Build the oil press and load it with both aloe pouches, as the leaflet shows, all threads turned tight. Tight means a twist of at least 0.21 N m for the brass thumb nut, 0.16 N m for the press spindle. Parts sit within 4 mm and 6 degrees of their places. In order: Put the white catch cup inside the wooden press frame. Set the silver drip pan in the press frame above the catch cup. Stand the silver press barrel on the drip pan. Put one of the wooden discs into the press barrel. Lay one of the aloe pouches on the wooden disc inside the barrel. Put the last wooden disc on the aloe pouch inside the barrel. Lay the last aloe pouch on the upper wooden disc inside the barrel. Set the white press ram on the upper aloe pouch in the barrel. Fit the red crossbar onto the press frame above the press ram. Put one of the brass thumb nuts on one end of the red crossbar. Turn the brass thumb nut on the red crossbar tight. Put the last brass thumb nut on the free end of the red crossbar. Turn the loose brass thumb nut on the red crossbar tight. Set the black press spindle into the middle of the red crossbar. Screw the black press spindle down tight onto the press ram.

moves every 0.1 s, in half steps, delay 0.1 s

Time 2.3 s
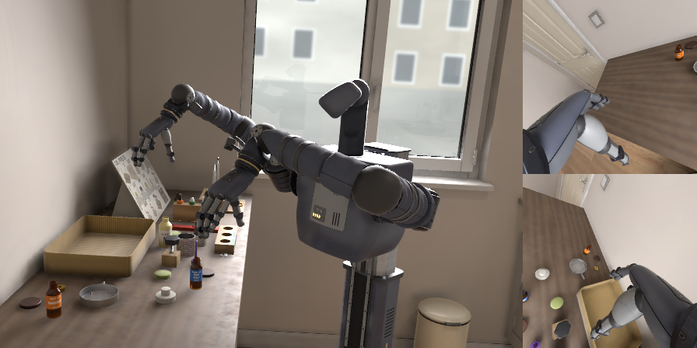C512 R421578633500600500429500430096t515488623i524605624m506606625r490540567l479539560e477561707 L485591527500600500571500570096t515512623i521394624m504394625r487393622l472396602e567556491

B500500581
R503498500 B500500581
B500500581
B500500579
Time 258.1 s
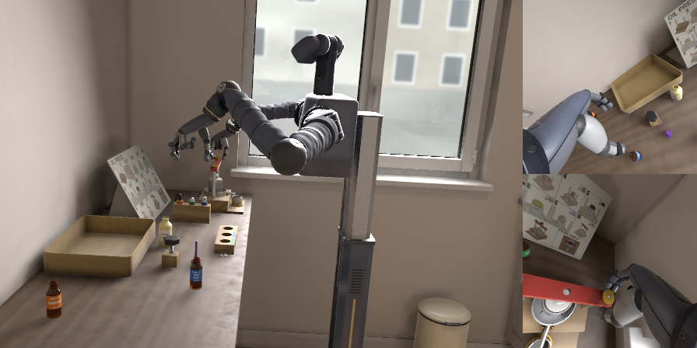C512 R457612844501600500403501522036t515521624i524572625m506572625r490540566l479539559e559551849 L450573637500600500600500501073t515497625i524409626m507409625r490460566l478461559e519558578

R500500503499430501500
R501500501500430500500
R500500500500428500500
R497500500500422500500
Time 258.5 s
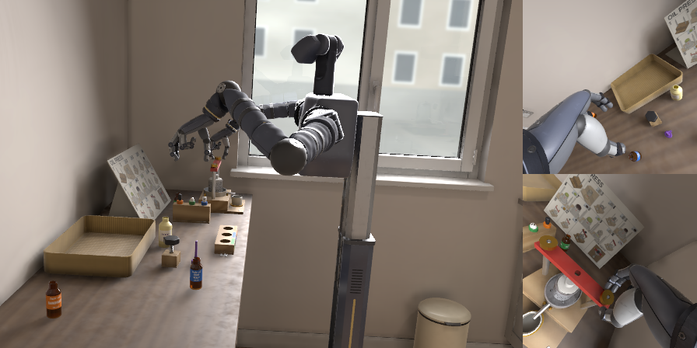C512 R457612845501600500404501470036t515521624i524572625m506572625r490540566l479539559e555551849 L450573637500600500600500501073t515497625i524409626m507409625r490460566l478461560e519558578

R497500500499414501500
R499498499499404501500
R499498499501400501500t500504500i500496500m500496500
R499500499501408501500i500495500m500495500
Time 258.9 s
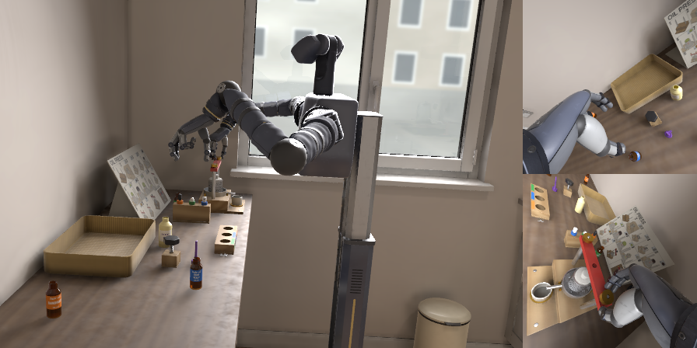C512 R456612845500600500444500417036t515521624i524572625m506572625r490540566l479539559e540550849 L450573637500600500600500501073t515497625i524409626m507409625r490460566l478461560e519558578

R500500497500426500500t500504500i500495500m500495500
R500500497499458499500t500504500i500495500m500495500
Ri500495500m500495500
Rt500498500i500495500m500495500
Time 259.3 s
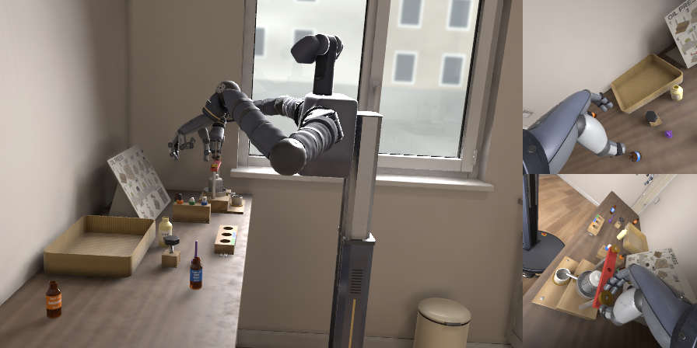C512 R456612844500600499485499401025t515526624i524565626m506565625r490540566l479539559e529550847 L450573637500600500600500501073t515497625i524409626m507409625r490460566l478461559e519558578

Ri500500499m500495500
R501500501t501506499i500496499m500498499
Rt502518496i499491498m500493497r500501498l500501498
R501500501500516500500t503528491i498486496m500489494r500500497l501500497
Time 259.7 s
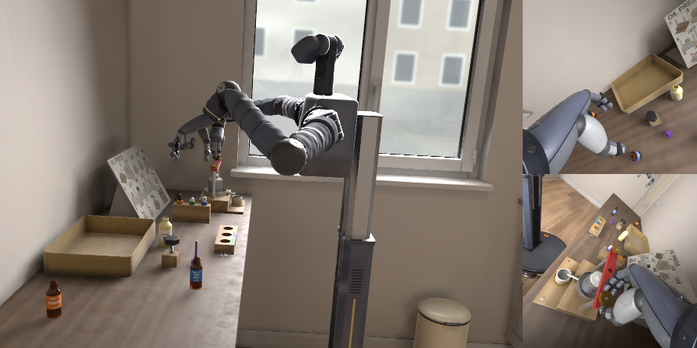C512 R456612844500600500485500401023t515526624i524564625m506562625r490540566l479539559e529550847 L450573637500600500600500501073t515497625i524409626m507409625r490460566l478461560e519558578

R501500501501544501500t502522493i498488496m500490495r500500497l501500497
R503500500501572501500i498487496r500500497l501500497
R503500500500592500500t504524492i497486495m499489495r500500497
R503500500500598500500t505527491i497484495m499487495r500500497l500500498
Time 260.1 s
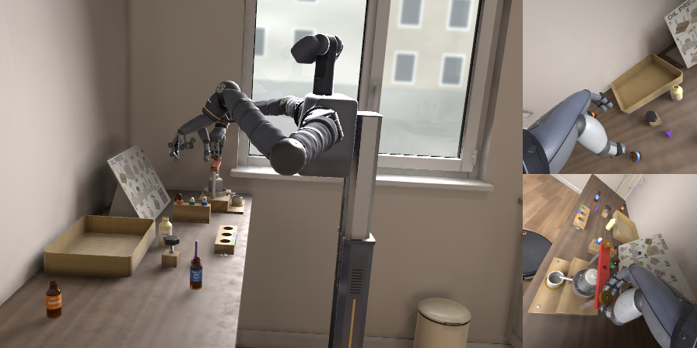C512 R456612844500600501448501415020t513528624i525563625m506562625r490540562l479539555e543550849 L450573637500600500600500501073t515497625i524409626m507409625r490460566l478461560e519558578

R503500500500594500500t506530489i497483494m499485494r500500497l500500498
R503502500500586500500l500501498e562502498 Le501500501
R501502499500578500500t507530489r500501498l500501498
R503502497500574500500
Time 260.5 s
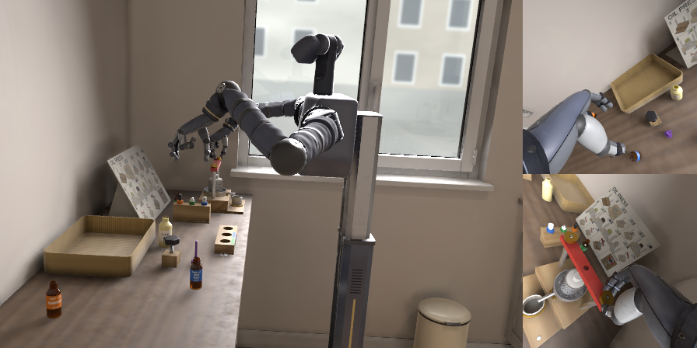C512 R456612845501600500406501466019t512528624i524563626m505561625r491540559l479540553e556550849 L450573637500600500600499501073t515497625i524409626m507409625r490460566l478461560e519558578

R503502497500572500500
R503502497500570500500r499501499l500501499
R503502497500570500500
R501502496501574499500
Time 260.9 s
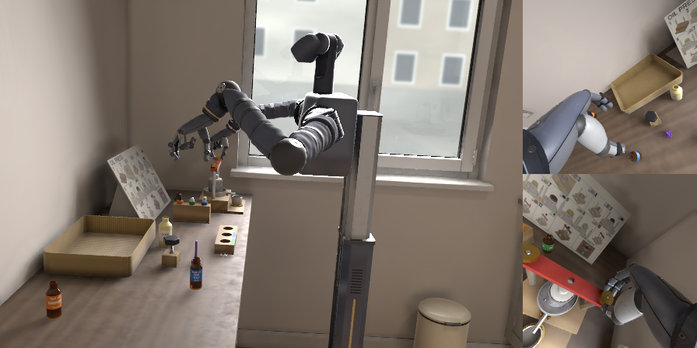C512 R456612845500600500402500519019t513528624i525563626m505562625r490541557l479541551e559549849 L450573637500600500600500501073t515497625i524409626m507409625r490460566l478461559e519558578

R501502496501580499500t508530488i496482493r500501499l500501499
R501502496500588500500
R501502496500598500500
R500502494501604499500
